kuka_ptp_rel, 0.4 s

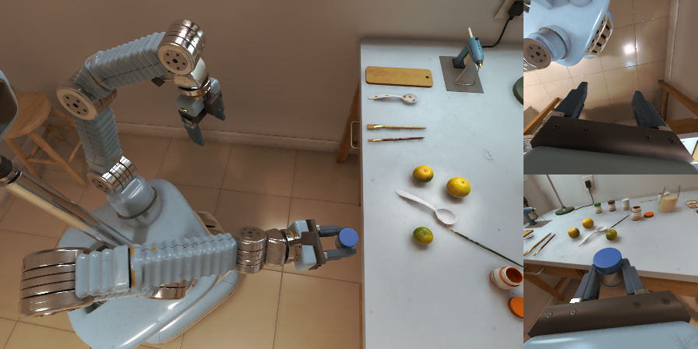R joints 41 -26 17 131 -141 8 -49, 449 -441 61, 84 -42 -34, -45 -89 0, 40. L joints -58 25 -8 60 -10 111 -19, 354 -44 154, 0 0 -100, 92 40 0, 80. Torso joints 215. Camera 218 -514 704, 25 44 -86, 81 -59 -6

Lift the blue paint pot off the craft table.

R: PTP_REL {A1 -36.06, A2 -1.74, A3 -26.18, A4 2.70, A5 -12.40, A6 -7.01, A7 -3.01}
R: GRIP(30.3)
L: PTP_REL {A1 5.13, A2 2.35, A3 5.78, A4 -1.21, A5 -2.18, A6 -1.29, A7 -29.19}
L: GRIP(75.0)
